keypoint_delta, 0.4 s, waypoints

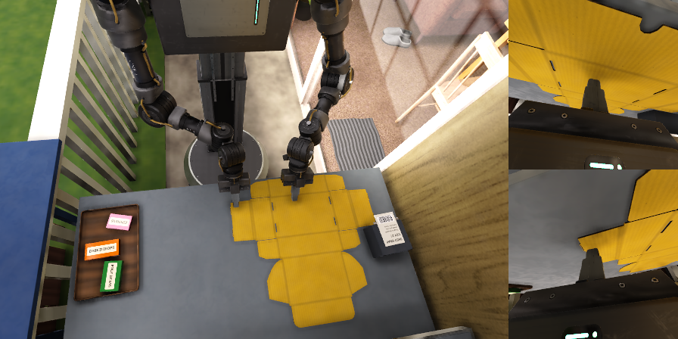R 9 987 289, 10 82 -57, 99 -3 12, 0. L 233 986 319, 5 83 -56, 99 3 13, 0. Base. Camera 1023, 7 91 40, 100 -8 0

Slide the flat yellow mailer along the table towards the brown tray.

R499501499501501501501500501 L502503500499498497499497497 B500500500
